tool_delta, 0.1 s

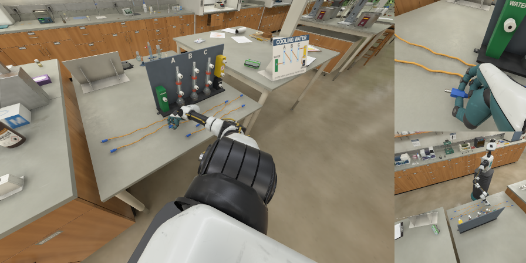R -167 672 609, -38 88 -30, -61 0 79, 3, tips 17 33 107, 21 58 108, 6 44 66, -10 40 59, -21 41 53. Base. Head -64 49. Camera 709, 1 76 65, 100 -2 0

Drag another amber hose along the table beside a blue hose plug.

R502499498500500500497t502510494i500490495m500500498r500501499l500501498 B500500500
